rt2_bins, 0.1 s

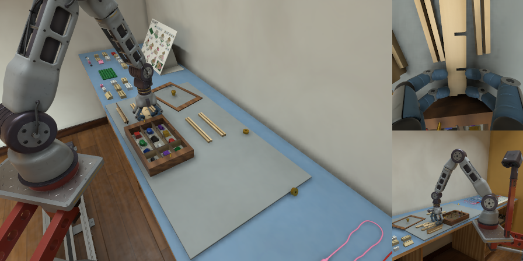R 712 -184 780, -1 1 -100, 57 -82 -1, 28, tips 19 -24 130, 18 21 130, -18 22 130, -18 -22 130. Base. Camera -75 -573 1402, 76 15 -63, 19 -98 0

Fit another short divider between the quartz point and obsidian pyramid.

0 128 128 129 128 128 128 228 128 128 128 128 128 128 128 128 128 128 128 128 128 128 128
